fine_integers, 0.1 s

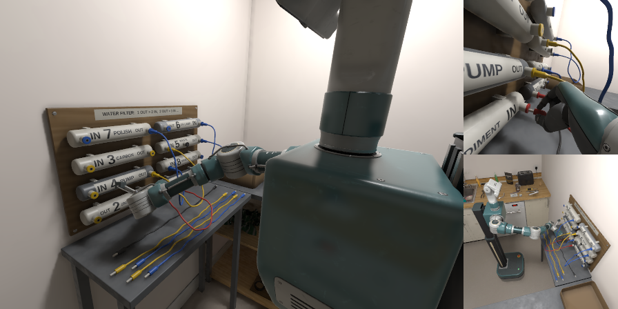R 720 -138 96, 62 -35 -70, 13 -84 53, 0, tips 11 38 124, 16 60 125, 6 45 62, -10 43 55, -22 42 50. Base. Camera 6 312 505, 58 -77 -27, -79 -61 5
71954,-13757,9611,24942,4069,8211,0,1126,3765,12359,1559,5968,12539,642,4549,6235,-979,4316,5538,-2242,4239,5037,0,0,0

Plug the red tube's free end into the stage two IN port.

72210,-13451,9726,24954,4150,8277,27,1704,5352,11801,1870,4230,11878,637,4556,6233,-987,4326,5524,-2212,4245,5031,2,-2,1
